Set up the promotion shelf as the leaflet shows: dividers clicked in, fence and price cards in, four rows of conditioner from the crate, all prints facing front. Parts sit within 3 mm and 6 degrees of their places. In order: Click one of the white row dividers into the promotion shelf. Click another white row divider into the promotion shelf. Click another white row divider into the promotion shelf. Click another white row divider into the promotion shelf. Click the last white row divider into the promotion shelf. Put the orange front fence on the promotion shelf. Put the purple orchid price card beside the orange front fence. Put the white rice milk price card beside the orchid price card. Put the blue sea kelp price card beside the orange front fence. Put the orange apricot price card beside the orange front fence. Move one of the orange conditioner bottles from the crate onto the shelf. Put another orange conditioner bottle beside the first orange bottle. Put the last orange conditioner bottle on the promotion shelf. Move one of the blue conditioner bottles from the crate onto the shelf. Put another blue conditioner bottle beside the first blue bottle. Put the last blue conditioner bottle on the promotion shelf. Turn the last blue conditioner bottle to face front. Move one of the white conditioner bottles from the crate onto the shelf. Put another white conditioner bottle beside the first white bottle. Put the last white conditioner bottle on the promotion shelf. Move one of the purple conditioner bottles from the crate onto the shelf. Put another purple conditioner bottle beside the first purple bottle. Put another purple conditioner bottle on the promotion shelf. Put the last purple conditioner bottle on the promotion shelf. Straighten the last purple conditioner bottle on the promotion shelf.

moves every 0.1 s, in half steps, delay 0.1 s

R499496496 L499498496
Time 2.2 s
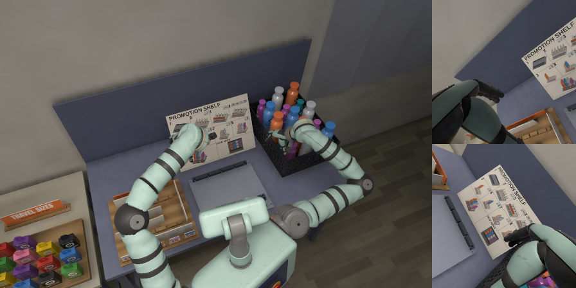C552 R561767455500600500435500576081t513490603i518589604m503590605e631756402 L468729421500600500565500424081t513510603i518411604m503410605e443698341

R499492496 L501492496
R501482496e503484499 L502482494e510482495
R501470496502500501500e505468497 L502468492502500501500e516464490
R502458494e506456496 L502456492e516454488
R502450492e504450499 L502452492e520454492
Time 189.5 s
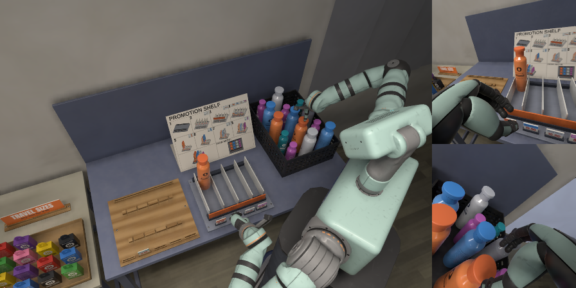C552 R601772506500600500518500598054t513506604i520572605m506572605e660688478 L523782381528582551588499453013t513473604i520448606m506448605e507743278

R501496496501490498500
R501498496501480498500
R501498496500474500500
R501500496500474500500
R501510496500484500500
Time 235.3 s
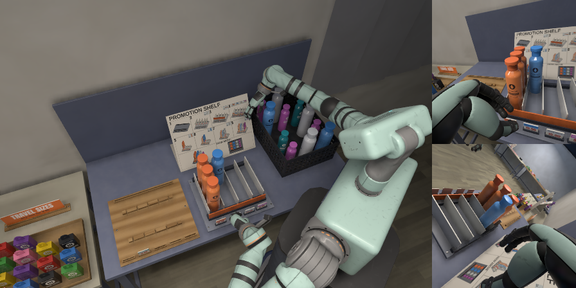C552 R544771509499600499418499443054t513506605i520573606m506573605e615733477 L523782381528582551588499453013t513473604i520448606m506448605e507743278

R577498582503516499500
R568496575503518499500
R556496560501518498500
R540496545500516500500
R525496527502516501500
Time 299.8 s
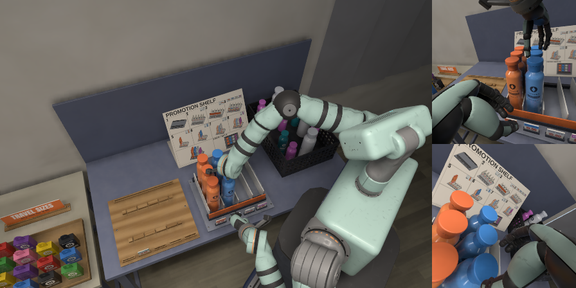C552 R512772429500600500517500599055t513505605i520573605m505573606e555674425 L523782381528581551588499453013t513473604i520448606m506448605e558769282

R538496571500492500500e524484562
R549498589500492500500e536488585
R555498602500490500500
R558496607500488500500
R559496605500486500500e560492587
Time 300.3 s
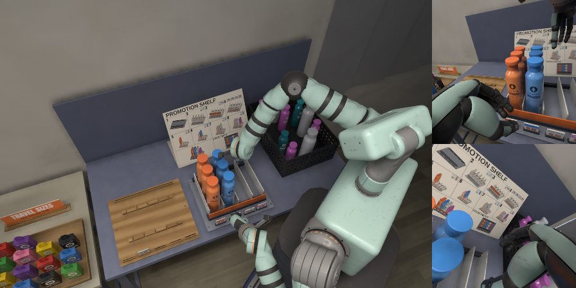C552 R522772451500600500509500600055t513505605i520573605m505573606e563669443 L523782381528581551588499453013t513473604i520448606m506448605e558769283

R559498603500486500500e584514611
R559498605500488500500e604536620
R558498607500488500500e620546610
R559498610502488501500e623546588
R560498608502488501500e620542566
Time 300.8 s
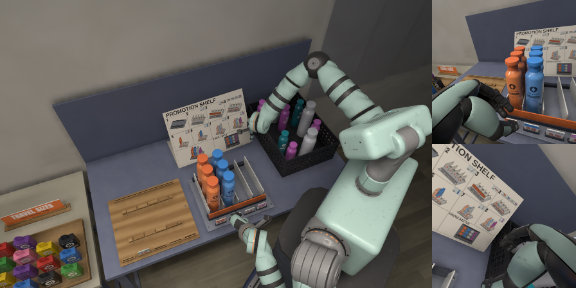C552 R538771480500600499496501600055t513505605i520573605m505573606e588674473 L523782381528581551588499453013t513473604i520448606m506448605e558769282

R559498605502488501500
R557496604502488501500
R557496604500488500500
R557496604500488500500
R557496604502486501500e553508506
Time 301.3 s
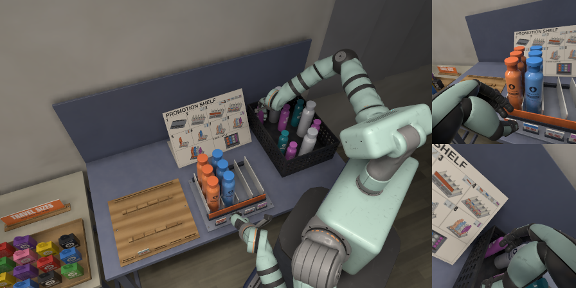C552 R554772511501600499484501599055t513505605i520573605m505573606e615681484 L523782381528582551588499453013t513473604i520448606m506448605e558769282

R555496604501486503500e541504503
R555496602501488503500
R555494602502488501500
R554496599500488500500
R546496586500488500500
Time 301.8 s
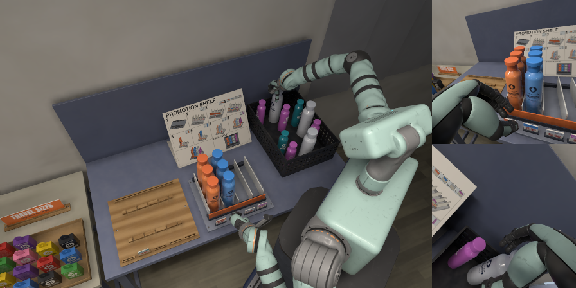C552 R569772540501600499472501596055t513505605i520573605m505573606e626684485 L523782382528582551588499453013t513473604i520448606m506448605e558769282

R536494571502486501500
R526494550504486501500
R517496533502488501500
R508496515502490501500
R501498503502492501500
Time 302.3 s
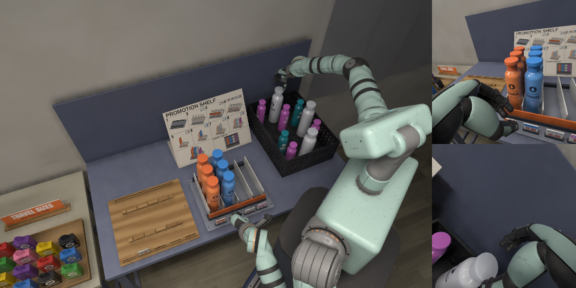C552 R579772558501600499461501592055t513505605i520573605m505573606e628692486 L523782382528582551588499453013t513473604i520448606m506448605e558769282

hold
R499498496500498500500
hold
hold
hold
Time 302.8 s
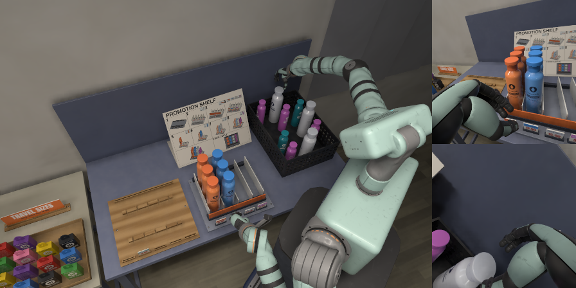C552 R579772559501600500456500590055t513505605i520573605m505573606e628694486 L523782382528582551588499453013t513473604i520448606m506448605e558769282

hold
R497494495
hold
hold
hold
R499504496
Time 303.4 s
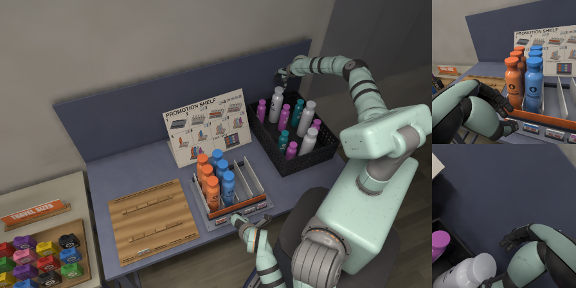C552 R579772559501600500456500590055t513505605i520573605m505573606e628694486 L523782382528582551588499453013t513473604i520448606m506448605e558769282

R499514496
R499524496
R499530496
R501528498
R499522497
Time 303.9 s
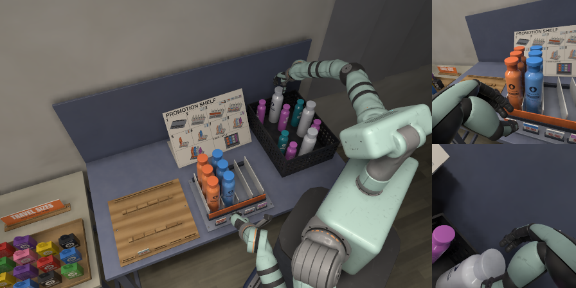C552 R579779559501600500456501590055t513505605i520573605m505573606e626697486 L523782382528582551588499453013t513473604i520448606m506448605e558769282

R501510498
hold
hold
hold
Rt500504500i500495500m500495500
hold
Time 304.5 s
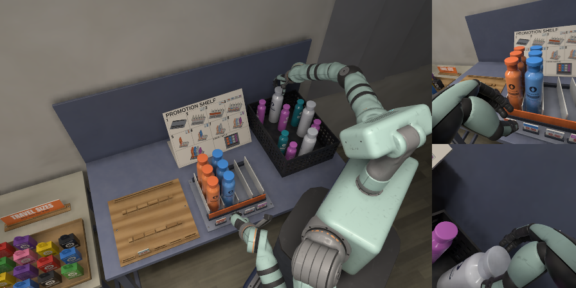C552 R579782559500600500456500590055t513505605i520573605m505573606e625700486 L523782382528582551588499453013t513473604i520448606m506448605e558769282

Ri500495500m500495500
Rt500504500i500495500m500495500
Rt500504500i500495500m500495500
Ri500495500m500494500
Rt499500500i500498500m500499500
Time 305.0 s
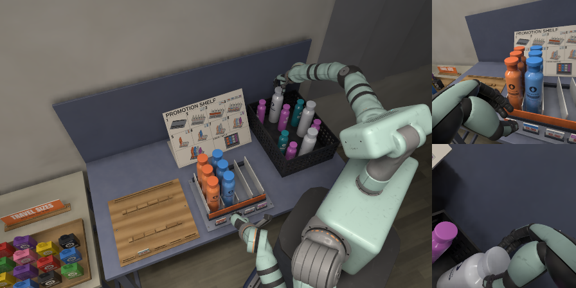C552 R579782559501600500456500590042t513510605i521565605m505566606e625700486 L523782382528582551588499453013t513473604i520448606m506448605e558769282

Rt500510499i499496500m500496499
Rt501521496i499491498m500491497
Rt502529493i498487497m500487496
R499488491500498500500
R495476484500494500500t502528493i498484497m500484496
R488452471499488502500e519452500 Le498500499
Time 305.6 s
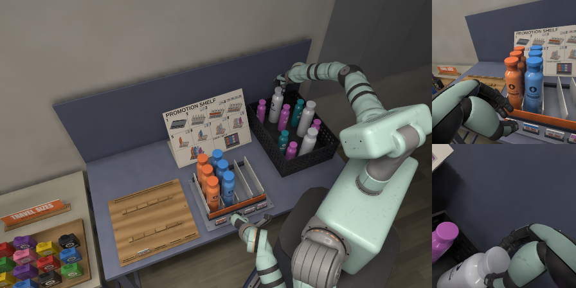C552 R578781558501600500455501589038t513513605i520564605m505565605e626700486 L523782382528582551588499453013t513473604i520448606m506448605e558769282

R481424454501482503500
R471398434500474500500t503528492m499485495
R463380414500466500500
R457378400500462500500
R452386390498462499500
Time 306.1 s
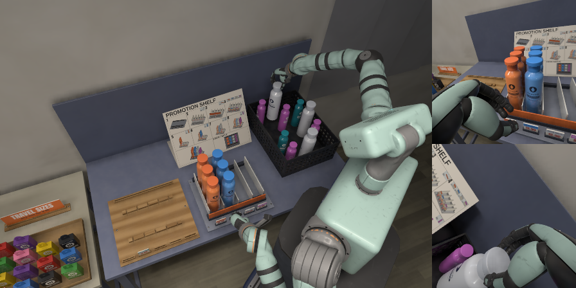C552 R571758542500600501435499576038t513513605i520563606m505563606e636682484 L523782382528582551588499453013t513473604i520448606m506448605e558769282

R448406387496460499500
R446432386498458499500
R445456385497458501500e502478492
R446478386497460501500
R447490384498460499500
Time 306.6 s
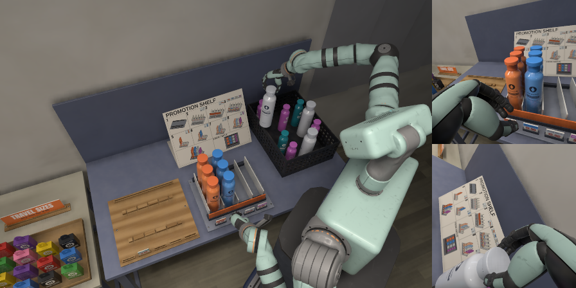C552 R558740515500600501413500550038t513513604i520563606m504563606e644673480 L523782382528582551588499453013t513473604i520448606m506448605e558769282

R447492384498460499500
R447494384498458499500
R447494384497458501500
R443502391497460501500e441496506
R437514404500460500500e422504506
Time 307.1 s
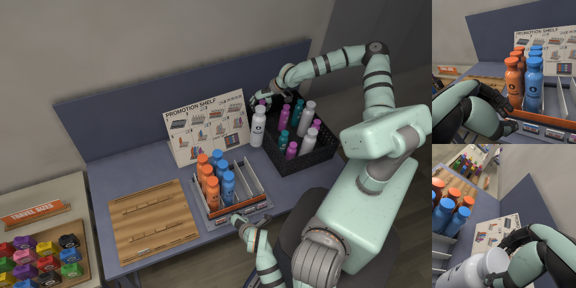C552 R542740482500600500400500510038t513513604i520563606m504563606e636672482 L523782382528582551588499453013t513473604i520448606m506448605e558769282

R430532418500460500500e412522507
R424550436499460502500e406538505
R424558455499464502500
R431558472499472502500
R447546483499478502500t501528492
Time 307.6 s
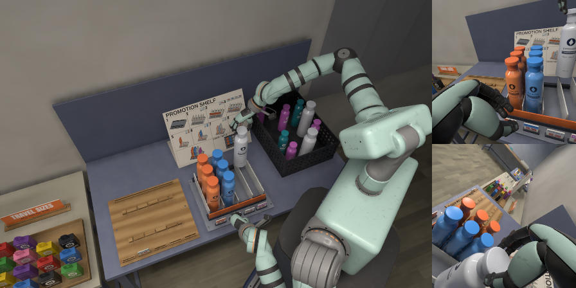C552 R522754464501600500403501474038t513513604i520563606m504563606e612678483 L523782381528582551588499453013t513473604i520448606m506448605e558769282

R463528490499486502500
R478512495499494502500
hold
hold
hold
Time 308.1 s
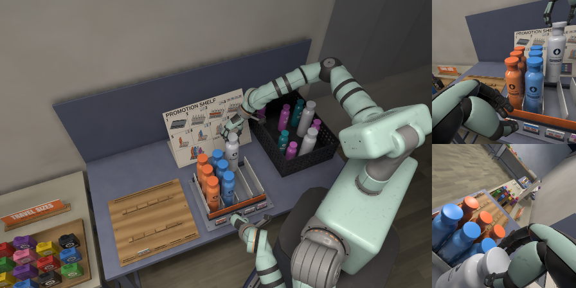C552 R515760463500600500406500466038t513513604i520563606m504563606e603688482 L523782381528582551588499453013t513473604i520448606m506448605e558769282

R501496498
hold
hold
R503496499
hold
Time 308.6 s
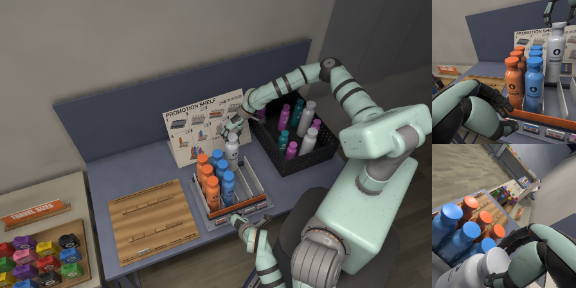C552 R515761463500600500406500466038t513513604i520563606m504563606e602688482 L523782381528582551588499453013t513473604i520448606m506448605e558769282

R503494499
hold
hold
R501496498
R501500496500502500500
R501514496500504500500
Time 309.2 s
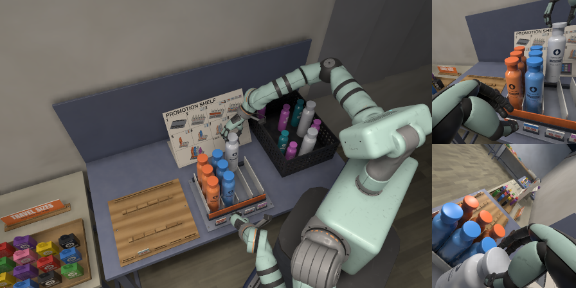C552 R515761463500600500406500466038t513513604i520563606m504563606e603689482 L523782381528582551588499453013t513473604i520448606m506448605e558769282

R501528496
R503540499502504501500
R501548498
R501548496500502500500e487524496
R503542497500502500500
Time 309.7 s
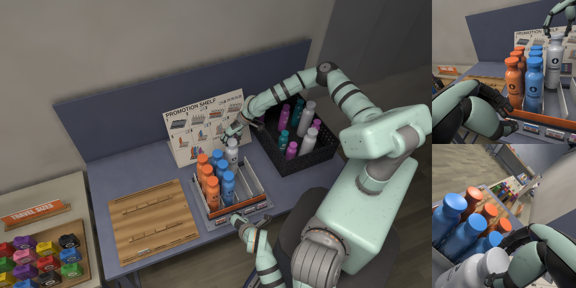C552 R515771463500600500405500469038t513513604i520563606m504563606e600694482 L523782381528582551588499453013t513473604i520448606m506448605e558769282

R503530497
R503516499
R501508498
R501502496
R503500499
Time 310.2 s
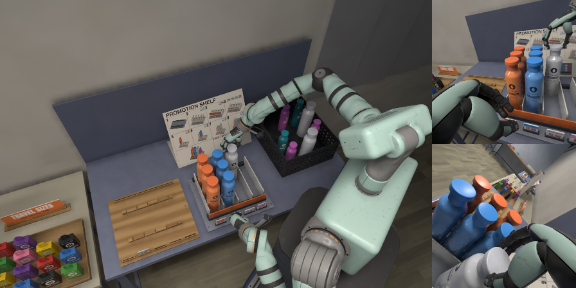C552 R515780463500600500405500470038t512512604i520563606m504563606e598699481 L523782381528582551588499453013t513473604i520448606m506448605e558769282

hold
hold
R501502498t501522496i499489498m501490497
Rt500507499i499496499m500496499
Rt500499500i500501500m500501500
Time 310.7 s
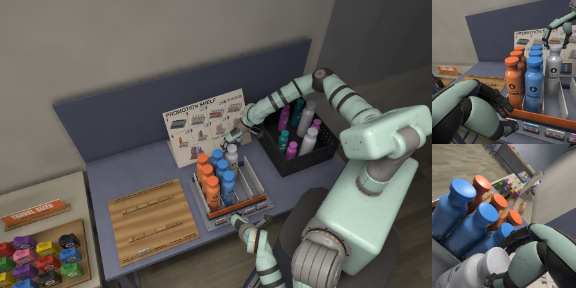C552 R515780463500600500405500470038t512512604i520563606m505563605e598699481 L523782381528582551588499453013t513473604i520448606m506448605e558769282

Rt500499500i500502500m499501500
R502500501t500499500i500502500m500502500
Rt500499500i500503500m500503500
Rt500496500i500506500m500506500
Rt500494500i500508500m500508500
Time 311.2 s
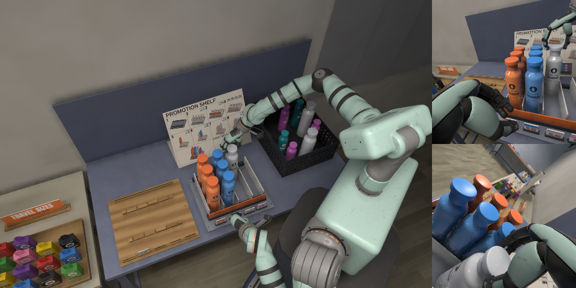C552 R515781463500600500405500470044t513509604i520565606m504566606e598699481 L523782381528582551588499453013t513473604i520448606m506448605e558769282

Rm501506500
Rt500498500
Rt500501500
R501484498i499500500
R501468498
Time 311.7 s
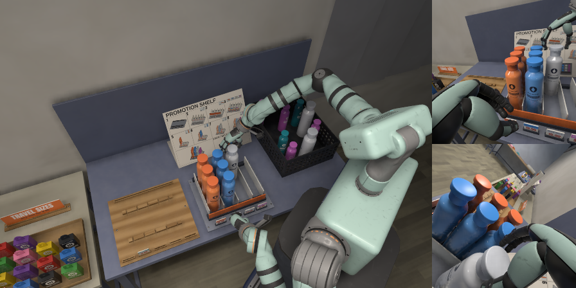C552 R515781463500600500405500470056t512504604i521573606m505573606e598699481 L523782381528582551588499453013t513473604i520448606m506448605e558769282

R503446499t500501500
R503428497
R503430497
R501444498e504466499
R501468498
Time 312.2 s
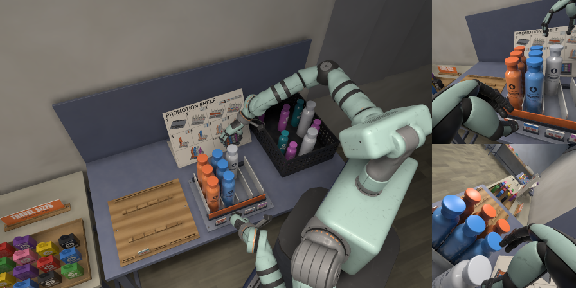C552 R515766463500600500405500470055t512505604i520573606m505573606e601690482 L523782381528582551588499453013t513473604i520448606m506448605e558769282

hold
hold
hold
hold
hold
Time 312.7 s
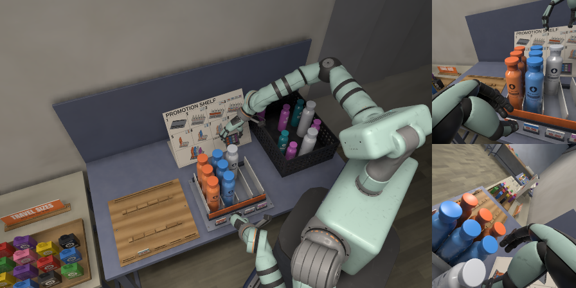C552 R515763463500600500405500470055t513505604i520573606m505573606e601688482 L523782381528582551588499453013t513473604i520448606m506448605e558769282

hold
R503496497
hold
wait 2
R501496504
R503494522503500499500e505514504
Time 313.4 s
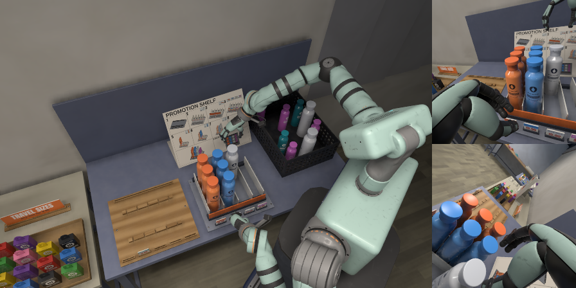C552 R515763463500600500405500470055t513505604i520573606m505573606e602687482 L523782381528582551588499453013t513473604i520448606m506448605e558769282

R509494545508498496500e517522507
R516492566509496492500e522532509
R530490590508494488500e529542509
R553492608507492485500e539548510
R580492623503490484500e549552510
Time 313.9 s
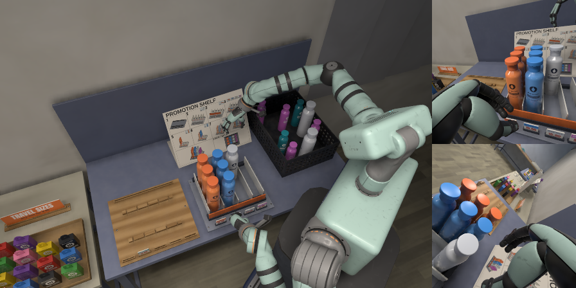C552 R519761478506600506406508467055t513505604i520573606m505573606e607695484 L523782381528582551588499453013t513473604i520448606m506448605e558770282

R611492631499486485500e556550508
R643500628494480487500e566550504
R669498620490476493500e569546501
R687500605488472498500e568542497
R696502584488470505500e568534492
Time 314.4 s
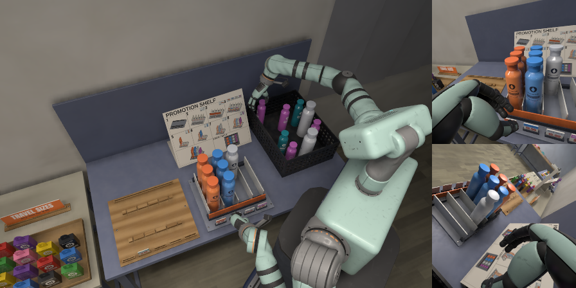C552 R552761513516599504414516452055t513505604i520573606m505573606e624708485 L523782381528582551588499453013t513473604i520448606m506448605e558769282

R692504564491472510500e561526492
R677504545494474511500e556516489
R654502525498476512500e549512491
R624500513501480511500e540506492
R589500506501484509500e525502495
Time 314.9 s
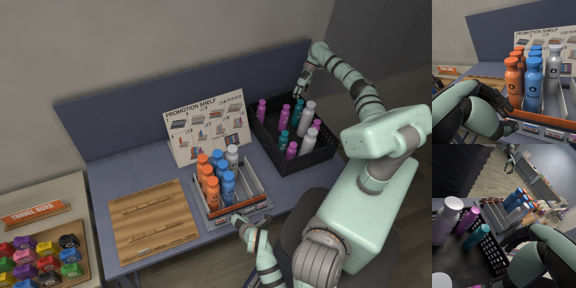C552 R602762530505600499429503430055t513505604i520573606m505573606e642715483 L523782382528582551588499453013t513473604i520448606m506448605e558769282

R550498501501490504500e509502497
R517496499
hold
R497498497
hold
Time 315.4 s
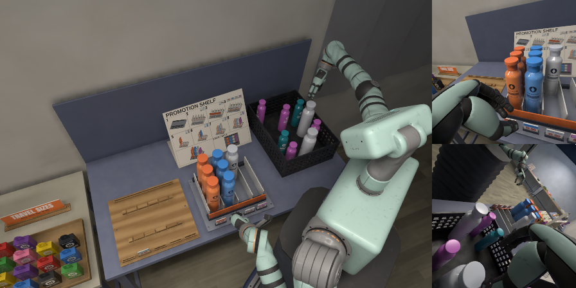C552 R615762532500600500434500425055t513505604i520573606m505573606e646715482 L523782381528582551588499453013t513473604i520448606m506448605e558769282

hold
hold
hold
R497496495
hold
hold
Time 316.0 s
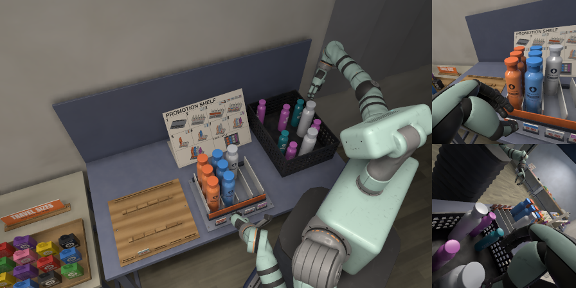C552 R615762531500600500434500425055t513505604i520573606m505573606e646715482 L523782382528582551588499453013t513473604i520448606m506448605e558769282

R501496498
hold
R499502497500504500500
R500512500500510500500
R501526503500518500500
R501538504502526501500
R501538503502526501500
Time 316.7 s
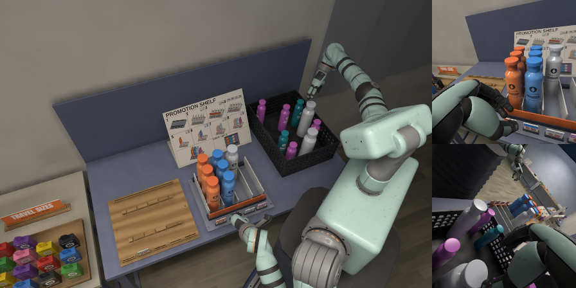C552 R615766532500600500428500430055t513505604i520573606m505573606e646717481 L523782381528582551588499453013t513473604i520448606m506448605e558769282

R500530500500516500500
R500528500500506500500
R499536497
R499536497
R499526497
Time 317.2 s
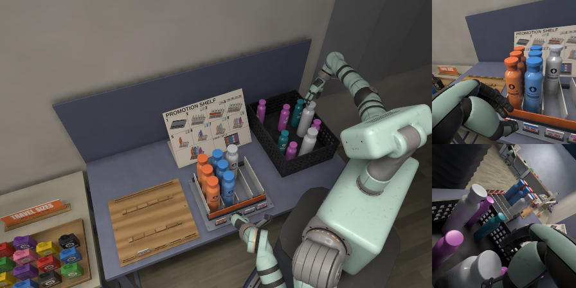C552 R615776533500600500420500440055t513505604i520573606m505573606e646722480 L523782381528582551588499453013t513473604i520448606m506448605e558769282

R499514497
hold
R501498498
hold
hold
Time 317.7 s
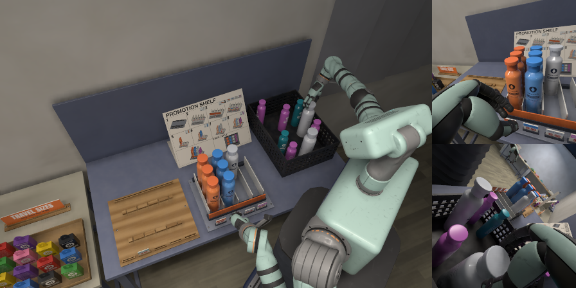C552 R615782533500600500420500440055t513505604i520573606m505573606e643724480 L523782381528582551588499453013t513473604i520448606m506448605e558769282

Rt500505500i500496500m500495500
hold
Rt500505500m500495500
Rt500505500i500496500m500495500
Rt500504500i501496500m500495500
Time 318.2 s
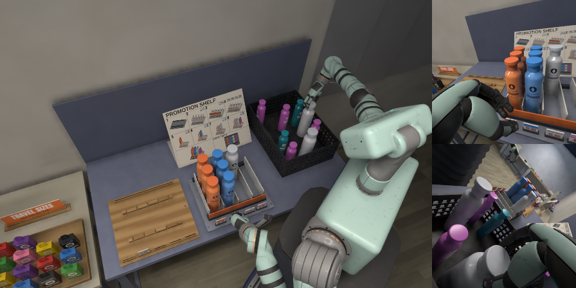C552 R615782533500600500420500440046t513510604i519569606m505568606e643724480 L523782381528582551588499453013t513473604i520448606m506448605e558769282

Rt500504500i501495500m500494500
Rt500499500i500495500m500499500
Rt500504500i500498500m500497499
Rt501515498i499494499m500493498
Rt502526494i499490498m500488496
R499490496500502500500t502528493i499487497m500487496
R499478496500504500500t502528492i498485497m499485495
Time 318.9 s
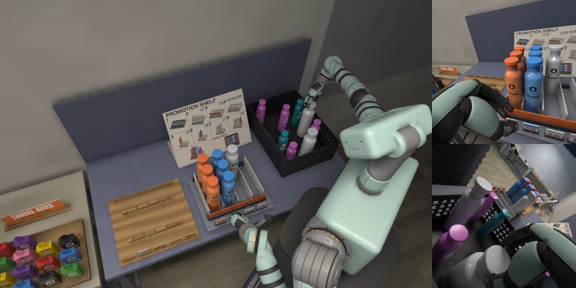C552 R615781533500600500420500440039t513513604i520565606m505565605e643724480 L523782381528582551588499453013t513473604i520448606m506448605e558769282

R499456497502506501500i498485497
R494428492502510501500
R487402481500514500500
R477386467499518502500
R463378452499522502500
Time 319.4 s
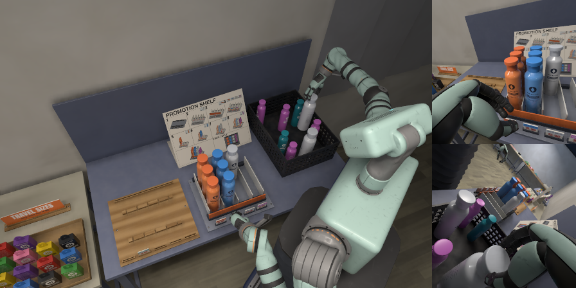C552 R613765531501600501414501448038t513514604i520565605m504564605e654719478 L523782382528582551588499453013t513473604i520448606m506448605e558769282

R449378437497524501500
R436388425497524501500e547432484
R426406415499522502500e537434484
R420432409499522504500
R419460407497524503500
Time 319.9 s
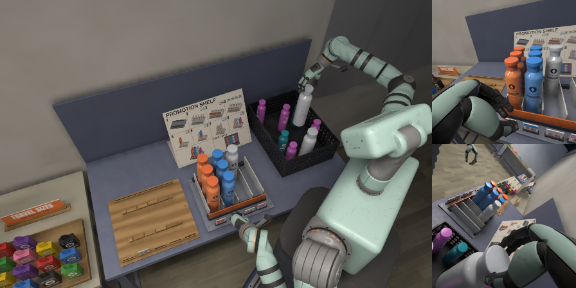C552 R596737512501600502405502468038t513514604i520565605m504564605e670702474 L523782381528582551588499453013t513473604i520448606m506448605e558769282

R419476407497524501500
R419486407499524502500
R419492407499524504500
R419494407499522504500
R418492408499522504500e446520531
